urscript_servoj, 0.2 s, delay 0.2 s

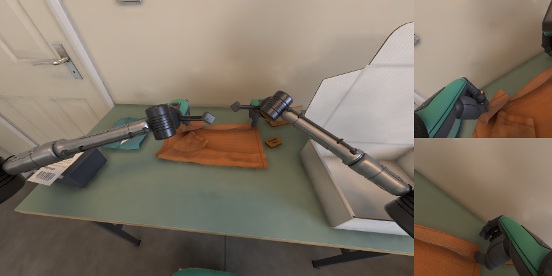R joints 68 32 -58 91 21 -66 52, 681 -114 39, 25 -1 -97, 97 1 25, 35, tips 15 22 124, 21 72 125, 4 72 125, -13 72 122, -28 74 109. L joints 75 51 -72 120 16 -76 79, 589 137 88, 40 0 -92, -91 -11 -39, 0, tips 14 -42 125, 20 -53 126, 2 -49 125, -12 -47 122, -28 -49 109. Torso joints 179. Base. Head 7 33. Camera 178 10 425, 70 10 -71, 11 -99 -2
servoj([1.1804, 0.5522, -1.0199, 1.5811, 0.3733, -1.1605, 0.9120]) # right
rq_move(163) # right
set_thumb([0.015, 0.022, 0.124]) # right
set_index([0.021, 0.072, 0.125]) # right
set_middle([0.004, 0.072, 0.125]) # right
set_ring([-0.013, 0.072, 0.122]) # right
set_little([-0.028, 0.074, 0.109]) # right
servoj([1.3032, 0.8833, -1.2585, 2.1016, 0.2771, -1.3289, 1.3705]) # left
rq_move(255) # left
set_thumb([0.014, -0.042, 0.125]) # left
set_index([0.020, -0.053, 0.126]) # left
set_middle([0.002, -0.049, 0.125]) # left
set_ring([-0.012, -0.047, 0.122]) # left
set_little([-0.028, -0.049, 0.109]) # left
set_torso([0.179])
set_base([0.000, 0.000, 0.0000])
set_head([0.1138, 0.5803])

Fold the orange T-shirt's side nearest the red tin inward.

rq_move(162) # right
servoj([1.2717, 0.8940, -1.2666, 2.1480, 0.2208, -1.3654, 1.4242]) # left
set_thumb([0.020, -0.078, 0.105]) # left
set_index([0.019, -0.031, 0.116]) # left
set_middle([0.005, -0.040, 0.120]) # left
